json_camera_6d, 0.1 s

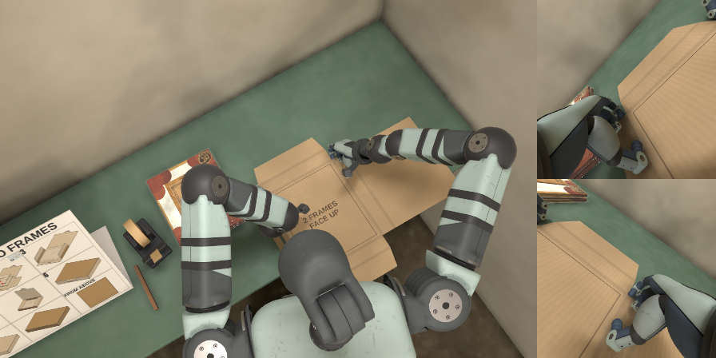R 189 -34 1407, -13 60 79, -48 -74 48, 29, tips 13 11 91, 13 69 92, 5 37 63, -8 34 56. L -1 73 1384, 16 31 94, 51 79 -35, 31, tips 14 -10 91, 13 -69 92, 5 -37 63, -8 -34 56. Base. Camera 2099, -6 -35 -93
{"right": {"position": [0.189, -0.034, 1.407], "rotation": [-0.869, 0.317, -0.381, -0.478, -0.738, 0.476], "gripper": 0.029, "thumb": [0.013, 0.011, 0.091], "index": [0.013, 0.069, 0.092], "middle": [0.005, 0.037, 0.063], "ring": [-0.008, 0.034, 0.056]}, "left": {"position": [-0.001, 0.073, 1.384], "rotation": [0.845, -0.533, 0.031, 0.508, 0.786, -0.353], "gripper": 0.031, "thumb": [0.014, -0.010, 0.091], "index": [0.013, -0.069, 0.092], "middle": [0.005, -0.037, 0.063], "ring": [-0.008, -0.034, 0.056]}, "base": [0.000, 0.000, 0.000]}

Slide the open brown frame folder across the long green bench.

{"right": {"position": [0.188, -0.034, 1.396], "rotation": [-0.865, 0.320, -0.386, -0.485, -0.728, 0.484], "gripper": 0.028, "thumb": [0.013, 0.012, 0.090], "index": [0.013, 0.066, 0.092], "middle": [0.005, 0.037, 0.062], "ring": [-0.008, 0.034, 0.056]}, "left": {"position": [-0.007, 0.077, 1.377], "rotation": [0.845, -0.533, 0.034, 0.510, 0.786, -0.350], "gripper": 0.026, "thumb": [0.014, -0.015, 0.090], "index": [0.013, -0.064, 0.091], "middle": [0.005, -0.037, 0.061], "ring": [-0.008, -0.034, 0.054]}, "base": [0.000, 0.000, 0.000]}
